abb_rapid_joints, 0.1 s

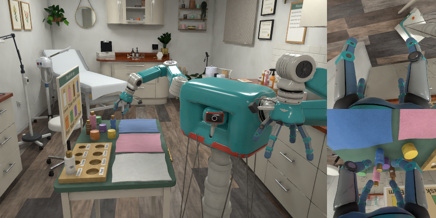R joints 96 146 -107 136 73 -64 12, 236 -599 958, 32 -31 -89, 95 7 32, 60, tips 0 -37 123, 36 0 123, 0 37 123, -37 0 123. L joints 77 94 -41 102 -69 115 -56, 373 443 1136, 0 -1 -100, 0 -100 1, 126, tips 0 73 123, 73 0 123, 0 -73 123, -73 0 123. Torso joints 399. Base. Camera 1033 704 1426, -64 -72 -29, -75 66 2
T_ROB_R: MoveAbsJ [96.4,145.8,-106.8,135.5,73.1,-64.1,12.1], vmax, fine, tool0;
T_ROB_R: g_MoveTo 60.3;
T_ROB_R: Set_thumb [0.0,-37.1,122.8];
T_ROB_R: Set_index [36.4,0.0,122.8];
T_ROB_R: Set_middle [0.0,36.7,122.7];
T_ROB_R: Set_ring [-36.9,0.0,122.8];
T_ROB_L: MoveAbsJ [76.8,94.0,-40.9,101.6,-68.8,115.2,-56.1], vmax, fine, tool0;
T_ROB_L: g_MoveTo 126.1;
T_ROB_L: Set_thumb [0.0,72.7,123.1];
T_ROB_L: Set_index [72.8,0.0,123.1];
T_ROB_L: Set_middle [0.0,-72.8,123.1];
T_ROB_L: Set_ring [-72.8,0.0,123.1];
Set_torso [399.4];
Set_base [0.0,0.0,0.0];

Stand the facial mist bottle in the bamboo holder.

T_ROB_R: MoveAbsJ [92.5,143.7,-109.3,133.4,70.5,-58.2,13.4], vmax, fine, tool0;
T_ROB_R: g_MoveTo 60.6;
T_ROB_R: Set_thumb [0.0,-36.8,123.4];
T_ROB_R: Set_index [37.0,0.0,122.9];
T_ROB_R: Set_middle [0.0,37.2,122.8];
T_ROB_R: Set_ring [-37.2,0.0,122.8];
T_ROB_L: MoveAbsJ [76.7,94.0,-40.9,101.6,-68.8,115.2,-56.2], vmax, fine, tool0;
Set_base [-0.1,0.0,0.0];
